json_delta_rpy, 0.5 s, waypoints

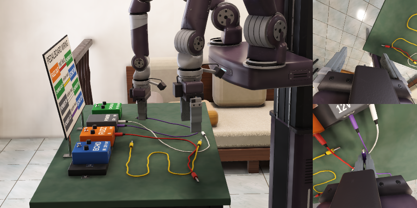R 373 -265 82, 0 0 -100, -42 -91 0, 9. L 338 341 249, 0 0 -100, 0 -100 0, 94. Base. Camera 686 1648 703, -18 -94 -28, -98 20 -3

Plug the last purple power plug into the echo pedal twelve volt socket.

{"right": {"position": {"x": 69.6, "y": 187.1, "z": -5.4}, "rotation": {"roll": 0.1, "pitch": 0.0, "yaw": 10.0}, "grip": 0.00}, "left": {"position": {"x": -0.2, "y": 0.9, "z": -0.3}, "rotation": {"roll": -0.1, "pitch": 0.0, "yaw": 0.0}}, "base": {"forward": -0.1, "left": 0.0, "turn_left": 0.0}}
